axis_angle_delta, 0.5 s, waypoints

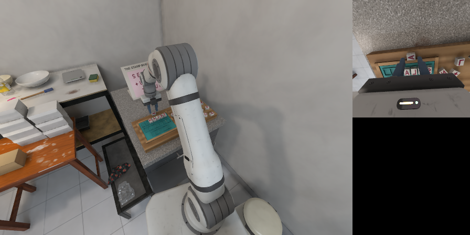R 619 90 82, 1 1 -100, 22 -97 -1, 34. Base. Head -17 46. Camera 0 126 637, 66 -20 -72, -29 -96 0

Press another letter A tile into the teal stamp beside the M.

position: 0.0 0.0 -0.8; rotation: -0.29 0.38 0.88 0.1
base: 0.0 0.0 0.0
